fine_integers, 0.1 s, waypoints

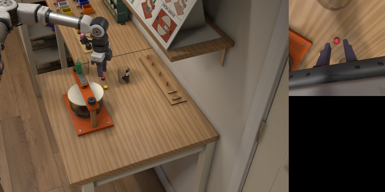R 686 172 43, 0 1 -100, 63 77 0, 32. Base. Camera 344 -1037 1028, 30 68 -67, 92 -40 2
68644,17164,4271,-10559,-29519,-103,3157,0,0,0

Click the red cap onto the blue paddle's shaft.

68524,17018,3467,-10646,-29525,-140,3157,-21,2,0
